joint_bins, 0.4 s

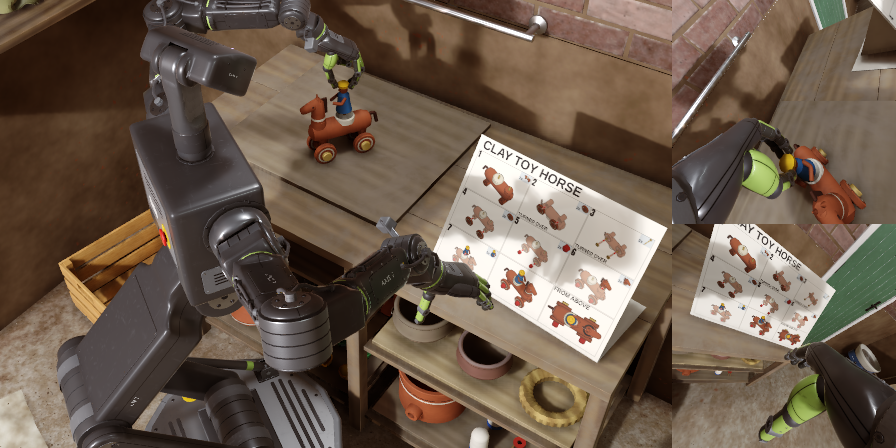R joints 19 119 -23 138 77 -41 52, 354 -347 197, 0 0 -100, 100 0 0, 96, tips 15 -12 123, 21 106 124, 4 106 125, -13 107 122, -28 104 102. L joints 122 78 -114 112 85 -61 22, 466 348 217, -1 1 -100, -97 23 1, 21, tips 15 -28 124, 24 -64 125, 7 -65 125, -10 -43 56, -22 -42 51. Torso joints 350. Base. Camera -204 -1163 1359, 28 66 -70, 91 -41 -3

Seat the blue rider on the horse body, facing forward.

128 128 128 128 128 128 128 255 128 128 128 128 128 128 128 128 128 128 128 128 128 128 128 124 129 127 129 124 132 129 18 128 128 128 128 128 128 128 128 128 128 128 128 128 128 128 128 128 128 128
